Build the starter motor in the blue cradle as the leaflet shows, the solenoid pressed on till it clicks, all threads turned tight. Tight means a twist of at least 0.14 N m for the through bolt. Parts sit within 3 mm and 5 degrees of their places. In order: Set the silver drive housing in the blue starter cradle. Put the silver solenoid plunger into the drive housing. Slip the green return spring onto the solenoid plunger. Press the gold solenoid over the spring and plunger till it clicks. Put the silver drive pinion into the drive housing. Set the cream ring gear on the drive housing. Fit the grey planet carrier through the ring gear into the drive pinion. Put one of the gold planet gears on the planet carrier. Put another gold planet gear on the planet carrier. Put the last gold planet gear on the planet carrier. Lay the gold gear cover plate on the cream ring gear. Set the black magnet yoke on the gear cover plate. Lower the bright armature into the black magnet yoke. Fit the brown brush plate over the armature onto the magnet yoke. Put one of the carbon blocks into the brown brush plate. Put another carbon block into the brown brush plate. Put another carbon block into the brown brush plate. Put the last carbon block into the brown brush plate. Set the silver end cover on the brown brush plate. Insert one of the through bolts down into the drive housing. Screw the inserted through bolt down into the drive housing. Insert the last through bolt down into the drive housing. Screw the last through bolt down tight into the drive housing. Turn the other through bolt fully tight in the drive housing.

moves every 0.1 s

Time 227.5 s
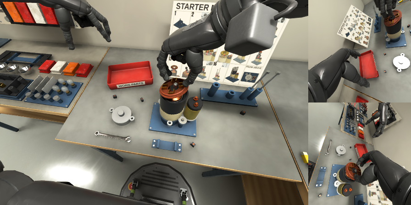C557 R511558305502600501418501557033t515523624i524570625m506572625r490540566l479539560e607518272 L448554342501600500409500459095t515508624i524399626m507398625r490460566l478461560e376533282

Rt500503500i500495500m500496500
Rt500504500i500495500m500496500
Rt500504500i500495500m500496500
Rt500504500i500495500m500496500
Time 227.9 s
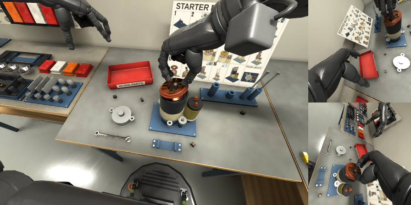C557 R511558305502600501418501557024t515527624i524564625m506567625r490540566l479539560e607518272 L448554342501600500409500459095t515508624i524399626m507398625r490460566l478461560e376533282

Rt500504500i500495500m500496500
Rt500504500i500495500m500496500
Rt500504500i500495500m500496500
Rt500504500i500495500m500496500
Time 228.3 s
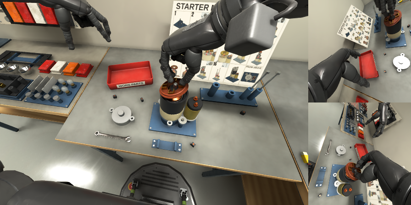C557 R511558305502600501418501557015t515531624i524559626m506563625r490540566l479539560e607518272 L448554342501600500409500459095t515508624i524399626m507398625r490460566l478461560e376533282

Rt500504500i500495500m500496500
Rt500504500i500494500m500496500
Rt500504500m500496500
Rt500504500m500496500
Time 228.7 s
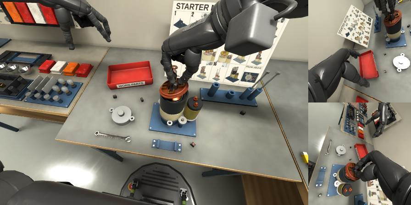C557 R511558305502600501418501557004t515536624i524552626m506558625r490540566l479539560e607518272 L448554342501600500409500459095t515508624i524399626m507398625r490460566l478461560e376533282

Rt500499500i500505500m500501500
R501499499500499501500t500492500i500514500m500508500
R500500500500498501500t500486500i500517500m500514500
R500500500500498501500t500482500i500520500m500517500
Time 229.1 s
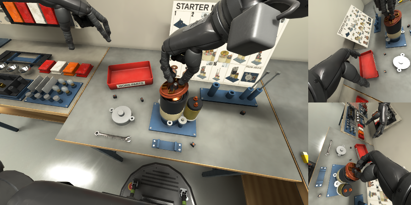C557 R511558305501600500417501556011t515534624i524559626m506561625r490540566l479539560e607519272 L448554342501600500409500459095t515508624i524399626m507398625r490460566l478461560e376533282

R500500500500499501500t500481500i500519500m500518500
R501499499t500481500i500519500m500518500
Rt500481500i500518500m500518500
Rt500482500i500518500m500518500
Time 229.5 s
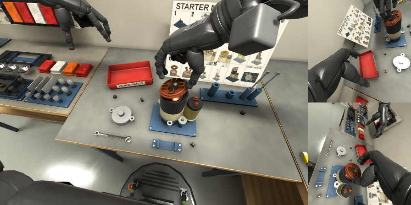C557 R511558305500600500416500555062t515508625i524586626m506586625r490540566l479539560e607519272 L448554342501600500409500459095t515508624i524399626m507398625r490460566l478461560e376533282

Rt500484500i500515500m500516500
Ri500510499m500510500
hold
hold
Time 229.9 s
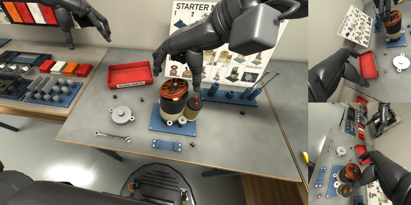C557 R511558305500600500417500555093t515493624i524601625m506601625r490540566l479539560e607519272 L448554342501600500409500459095t515508624i524399626m507398625r490460566l478461560e376533282

R501507499
R501516499
R501521499
R501520498
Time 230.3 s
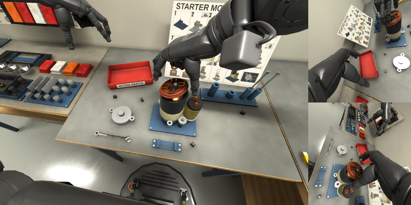C557 R511564305500600500416500555094t515492624i524601625m506601625r490540566l479539560e608522273 L448554342501600500409500459095t515508624i524399626m507398625r490460566l478461560e376533282

R502515497
R503510497
R504504497
R504501497
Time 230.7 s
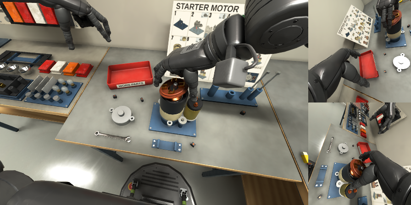C557 R512568305500600500416500555094t515492624i524601625m506601625r490540566l479539560e609524273 L448554342501600500409500459095t515508624i524399626m507398625r490460566l478461560e376533282

R504499497
R504499497
R504499497
hold
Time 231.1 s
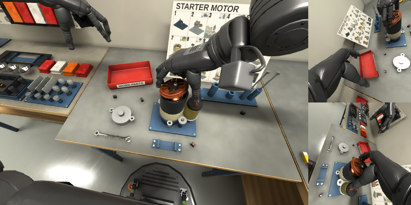C557 R513568304500600500417500555094t515492624i524601625m506601625r490540566l479539560e610524272 L448554342501600500409500459095t515508624i524399626m507398625r490460566l478461560e376533282

R502499498
hold
hold
hold
R498496501
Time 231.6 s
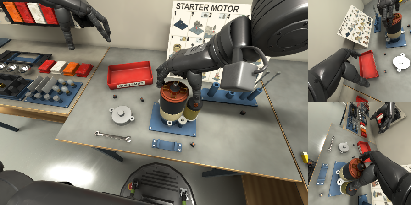C557 R513568304500600500416500555094t515492624i524602625m506602625r490540566l479539560e610525272 L448554342501600500409500459095t515508624i524399626m507398625r490460566l478461560e376533282

R495491503
R495482502e493489501
R497475500e495487498
R500475500e497491498
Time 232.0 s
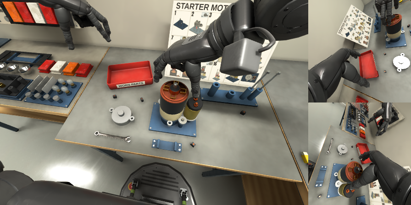C557 R512562305500600500417500555094t515492624i524602625m506602625r490540566l479539560e608521272 L448554342501600500409500459095t515508624i524399626m507398625r490460566l478461560e376533281

R500480499e498494499
R501489499e498497500
Re499497499
hold
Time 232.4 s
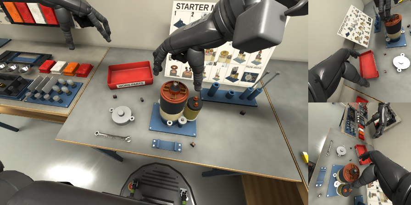C557 R511557305500600500416500555094t515492624i524602625m506602625r490540566l479539560e607519272 L448554342501600500409500459095t515508624i524399626m507398625r490460566l478461560e376533282

hold
hold
R501509499500499501500
R500519500
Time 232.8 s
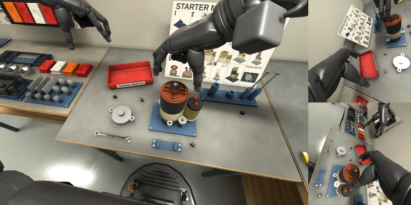C557 R511558305500600500416500555094t515492624i524602625m506602625r490540566l479539560e608520272 L448554342501600500409500459095t515508624i524399626m507398625r490460566l478461560e376533282

R501523500500500501500
R501519499
R501515498
R500511498
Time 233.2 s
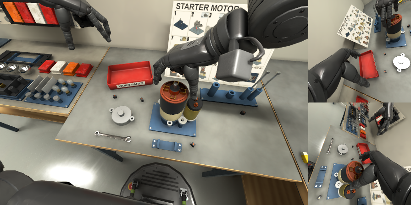C557 R511567305499600500416499555094t515492624i524602625m506602625r490540566l479539560e609524273 L448554342501600500409500459095t515508624i524399626m507398625r490460566l478461560e376533282

R501506499
hold
hold
hold
Rt500504500i500494500m500495500
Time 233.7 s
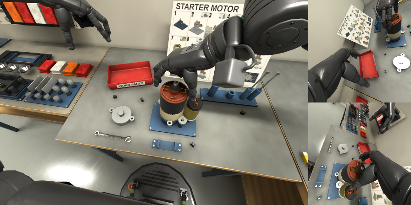C557 R511569305499600500416499555094t515493624i524601625m506602625r490540566l479539560e609525274 L448554342501600500409500459095t515508624i524399626m507398625r490460566l478461560e376533282

hold
Rt500504500i500494500m500495500
Rt500504500i500494500m500495500
Rt500504500i500494500m500495500
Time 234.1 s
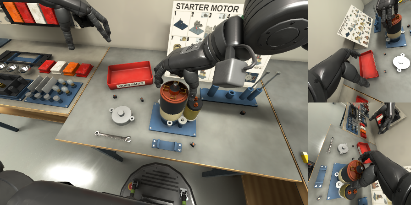C557 R511569305499600500416499555080t515498625i524592625m506595625r490540566l479539560e609525274 L448554342501600500409500459095t515508624i524399626m507398625r490460566l478461560e376533282

Rt500504500i500494500m500495500
Rt500504500i500494500m500495500
Rt500504500i500499500m500495500
Rt500499500m500495500
Rt500503500i500497500m500499500
Rt500507501i500495501m500498500r500500497l500500498
Rl501500497
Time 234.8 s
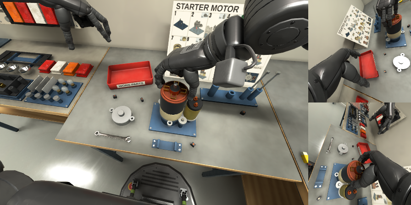C557 R511569305499600500416499555074t515501624i524589625m506590625r490540566l479539560e609525274 L448554342501600500409500459095t515508624i524399626m507398625r490460566l478461560e376533282

Rm500497500r500500497
Rt500506500i499495500r500500497l501501497
Rr500500497
Rl500500498
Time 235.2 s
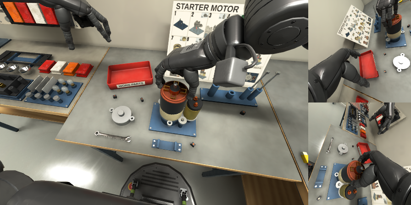C557 R511569305499600500416499555071t515502625i524588626m506589625r490540561l479540556e609525274 L448554342501600500409500459095t515508624i524399626m507398625r490460566l478461560e376533282

Rr500501498l500501498
hold
R501500499501498500500
R501500499501496500500t500507501m500497500r499501498l500501499
R501500499500494500500
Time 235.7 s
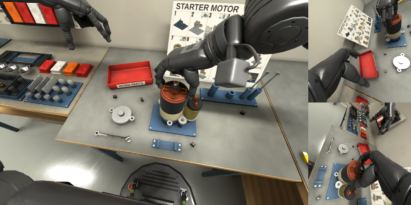C557 R511568305499600501415498552070t516503625i523587626m506588625r490541559l479541554e609525274 L448554342501600500409500459095t515508624i524399626m507398625r490460566l478461560e376533282

R501501499500493500500e500503501
R501501499500494500500
hold
R501501499500498500500
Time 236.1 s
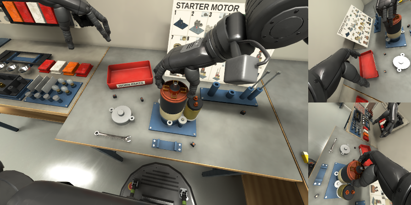C557 R511568305499600501411498546069t516503625i523587626m506588625r490542558l478541553e609526274 L448554342501600500409500459095t515508624i524399626m507398625r490460566l478461560e376533282

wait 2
Rt499504500
Rt500501500i500499500m500499500
Rt500499500i500501500m500501500
Rt500499500i500502500m500502500
Rt500498500i500502500m500503500
Rt500498500i500503500m500503500
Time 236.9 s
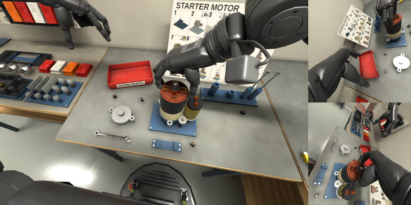C557 R511568305499600501411498545074t516501625i523589625m506590625r490542558l478541553e609526274 L448554342501600500409500459095t515508624i524399626m507398625r490460566l478461560e376533282

Rt500494500i500508500m500508500r500500501l500500501
Rt499491499i500513500m500511500r500498503
Rm500508500r501497504l501497503
Rt499497500i500504500l501498504
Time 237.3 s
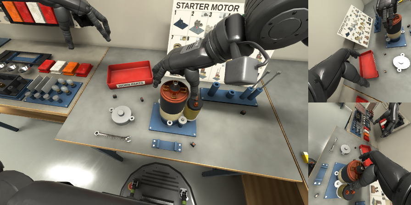C557 R511568305499600501411499545094t515492624i523602625m506600625r490539561l478540555e609526274 L448554342501600500409500459095t515508624i524399626m507398625r490460566l478461560e376533281

R501498498r500500502
R501493498i500498500r500500502l500500502
R501487499t500501500l500500502
R500484499r500500502
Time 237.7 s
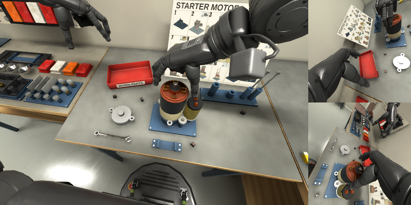C557 R511565305499600501411499545092t515493625i523600626m506600625r490539564l479539558e609525274 L448554342501600500409500459095t515508624i524399626m507398625r490460566l478461560e376533281

R500486499l500500502
R501491499
R501496499r500501501
hold
Rr500501501
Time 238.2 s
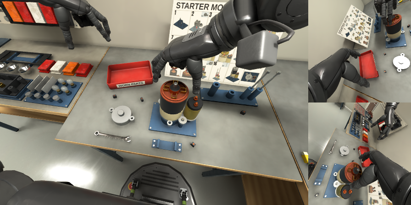C557 R511562305499600501411499545092t515493624i523600626m506600625r490540566l478539560e609524273 L448554342501600500409500459095t515508624i524399626m507398625r490460566l478461560e376533281

hold
Lt500501500i499499500m500501500
Li497498499m499514499
Lt500502499i494497498m498543484
Lt500503499i493497498m499554461
Li494497499m501540453
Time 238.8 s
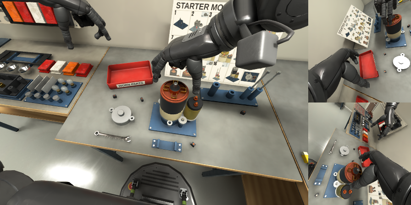C557 R511562305499600501411499545092t515493624i523600626m506600625r490540566l478539560e609524273 L448554342501600500409500459077t515510624i518396624m505439610r490460566l478461560e376533281

Lm501517465
hold
Lm500501495
hold
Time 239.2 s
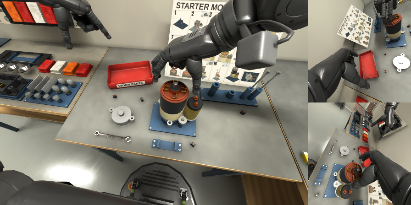C557 R511562305499600501411499545092t515493624i523600626m506600625r490540566l478539560e609524273 L448554342501600500409500459071t515512623i515394624m506456574r490460566l478461560e376533281

hold
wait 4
R512497501500501500500 L508507496t500490502i500511502
R524495503500503500500 L516517492t500485502i500516502
R538493506500505500500e522507478 L525529488t500485501i500516501
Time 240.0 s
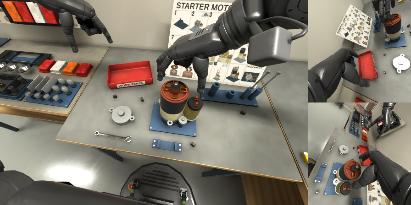C557 R516562306499600501412499547092t515493624i523600625m506600625r490540566l478539560e612525271 L451558341501600500409500459059t515504625i515404626m506456574r490460566l478461560e376534282

R547492507500505500500e527509471 L531536485500499500500t500490500i500511500
R553491509500506500500e527511468 L534541484t500492499i500511500
R554492509499506500500e523511469 L534542484t500489500i500512500
R554491509499506500500 L534541484t500489500i500512500
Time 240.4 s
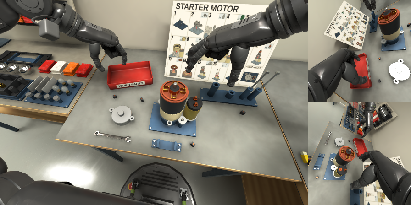C557 R536559310499600501416498554092t515493624i523600625m506600625r490540566l478539560e622530259 L464574335500600500409500458038t515491624i515419626m506456574r490460566l478461560e377536285

R553491509500506499500 L534541484t500489500i500512500
R554490509500507499500 L534541483500499500500t500491500i500512500e515500519
R553490509500507499500 L533540484t500491500i500506500e517498521
R553490509500506499500 L526536487t501491500i500505500
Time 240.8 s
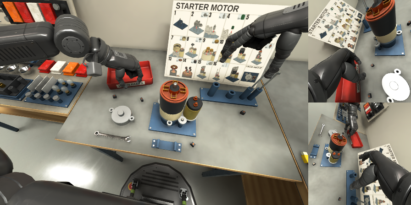C557 R558555314499600500421499562092t515493624i523600625m506600625r490540566l478539560e628534248 L478591329500600499410500457019t515479625i515433626m506456574r490460566l478461560e383537292

R553491509500506499500 L518533491t501494499i501508498m500500499r500500499l500500499
R550492509500506499500 L509526495t500499500i500502500m501500500r500500501l501500500
R545493508500506499500 L504520498t500498499i500503499m501500500r500500501
R531499505500504500500 L500510499t501488497i501510497m500500498r500500498l501500499
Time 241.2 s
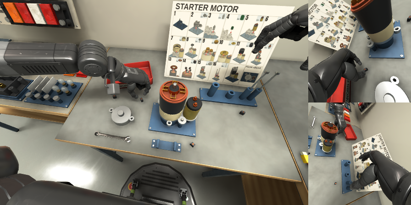C557 R579553318500600500427500568092t515493624i523600625m506600625r490540566l478539560e631537242 L483603327500600500410500457012t515474624i516436625m507456574r490460566l479461560e386540297

R517506502500503500500 L499503499t500499500i499498500m499500500r500500499l500499500
R506506500 L499499499t500495499i500504499l500500499
Lt499505502i499492502r500500501l500500501
Lm500500501
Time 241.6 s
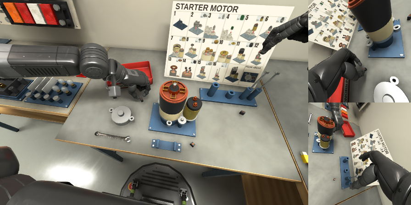C557 R583555319499600500428499570092t515493624i523600625m506600625r490540566l478539560e631539240 L483604327500600500410500457005t515468623i516440624m506456574r490460565l479461559e386541297

hold
hold
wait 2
R498499499 L499499500
hold
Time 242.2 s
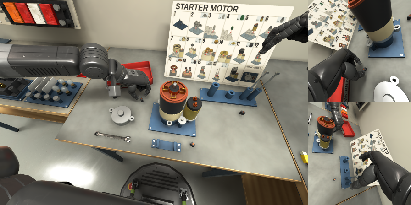C557 R583555319499600500428500570092t515493624i523600625m506600625r490540566l478539560e631539240 L483604327500600500410500457011t515472625i515435625m506456575r490460566l479461560e386541297

R498498500
hold
R499499499
L499499499
L498503500501499500500
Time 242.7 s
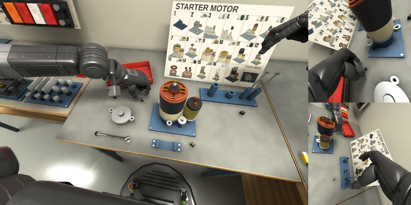C557 R583555319499600500428500570092t515493624i523600625m506600625r490540566l478539560e631539241 L483604327500600500410500457011t515472625i515435625m506456575r490460566l479461560e386541297

L498511501
L498515500500499500500
L498514500500499500500
L499508500
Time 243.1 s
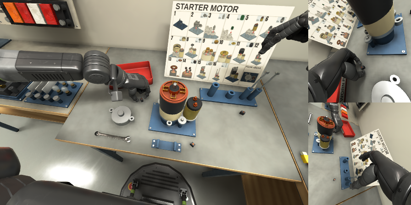C557 R583555319499600500428500570092t515493624i523600625m506600625r490540566l478539560e631539240 L482610327500600500410500456011t515472625i515435625m506456575r490460566l479461560e386543298

hold
L500500499
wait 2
Lt500495500i500502500
Lt500493500i500504500
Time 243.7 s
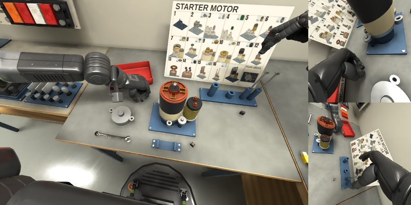C557 R583555319499600500428500570092t515493624i523600625m506600625r490540566l478539560e631539240 L482611327500600500410500455010t515471625i515435625m506456575r490460566l479461560e386544298

L500499499i500504500
Lt500494500i500505500
Lt500495500i500505500
Lt500495500i500505500
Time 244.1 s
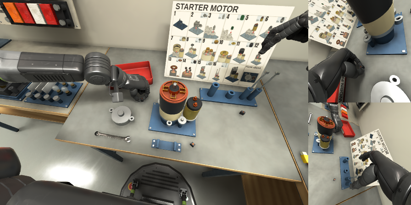C557 R583555319499600500428500570092t515493624i523600625m506600625r490540566l478539560e631539240 L482611327500600500410500455001t515464625i516440625m506456574r490460566l479461560e387544298

Li501505500
Lt501495498i501504498m500500499l500500499
Lt501493497i501505498m500500497r500500497l500500497
hold
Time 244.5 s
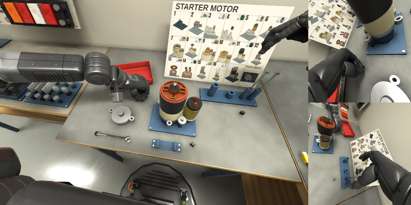C557 R583555319499600500428500570092t515493624i523600625m506600625r490540566l478539560e631539240 L482611327500600500410500455000t515462625i516442625m506456574r490460565l479461559e387544298

Lt501491498i501508498m500500497r500500497
Lt500492498m500500497r500500497l501499498
Lm500500497l501499498
hold
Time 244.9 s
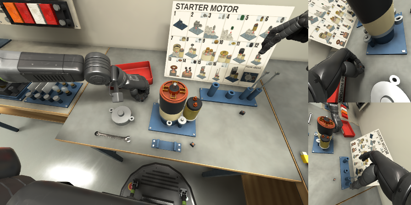C557 R583555319499600500428500570092t515493624i523600625m506600625r490540566l478539560e631539240 L482611327500600500410500455000t515462625i516442626m506456570r490460562l479460556e387544298

Lt501492498m500500497r500499498l500499498
hold
L499493499
L499482499500502500500e498491497
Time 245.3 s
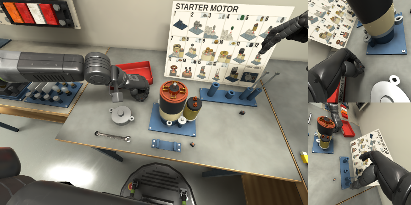C557 R583555319499600500428500570092t515493624i523600625m506600625r490540566l478539560e631539240 L482610327500600500410500455000t515462625i516442626m506456567r490459560l479459554e386543298

Re500497499 L500468499500504500500e498485496
L500455499500506500500e498481494
L502447498500507500500e499480493
L506444496500508500500e503479497
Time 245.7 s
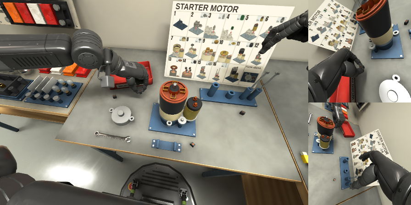C557 R583554319499600500428499570092t515493624i523600625m506600625r490540566l478539560e631538240 L482596327500600500408500461000t515462625i516442626m506456567r490459560l479459554e386536295

L512447492500510500500e508481502
L519449489500513500500e514481507
L526455484500516500500e521481512
L532460481499518500500e527482516
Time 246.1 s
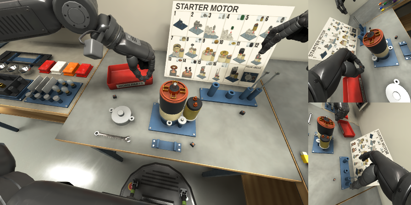C557 R583555319499600500428500570092t515493624i523600625m506600625r490540566l478539560e631538240 L490573323500600501402500479000t515462625i516442626m506456567r490459560l479459554e391528298

L536465479499518500500e532483518
L540468477500518500500e538483519
L538474477500517499500e536487517
L532483480500516499500e533491514
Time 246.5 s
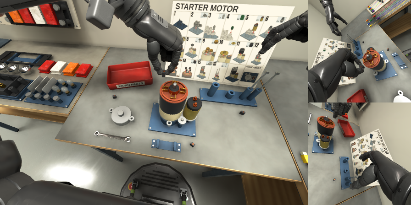C557 R583555319499600500428500570092t515493624i523600625m506600625r490540566l478539560e631538240 L506560314500600500400500505000t515462625i516442626m506456567r490459560l479459554e405521305

L522495486500512499500
L512507492500507500500
L504511497500504500500
hold
